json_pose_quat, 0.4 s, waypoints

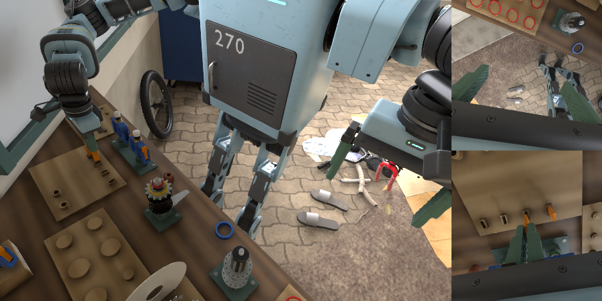R 415 -251 905, 1 0 -100, -14 -99 0, 4. L 307 380 1149, 0 0 -100, 0 -100 0, 110. Base. Camera 626 336 1427, -60 -40 -69, -62 78 8
{"right": {"position": [0.415, -0.251, 0.905], "rotation": [0.001, -0.998, 0.070, -0.004], "gripper": 0.004}, "left": {"position": [0.307, 0.380, 1.149], "rotation": [0.000, -1.000, -0.001, 0.000], "gripper": 0.110}, "base": [0.000, 0.000, 0.000]}

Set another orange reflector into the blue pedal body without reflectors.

{"right": {"position": [0.357, -0.245, 0.971], "rotation": [0.001, -0.997, 0.074, -0.004], "gripper": 0.000}}
